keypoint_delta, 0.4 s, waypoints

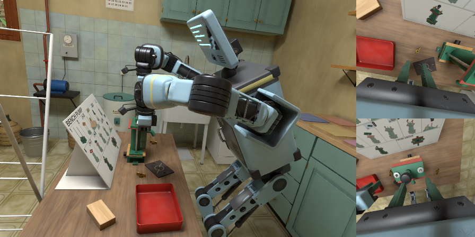R -140 258 955, -1 100 0, -15 0 99, 50. L -97 371 765, 0 100 1, -14 -1 99, 28. Base. Camera 537, 4 32 95, 99 -11 0

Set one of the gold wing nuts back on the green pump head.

R528524605497500521504500477 L499599509499500502499500502
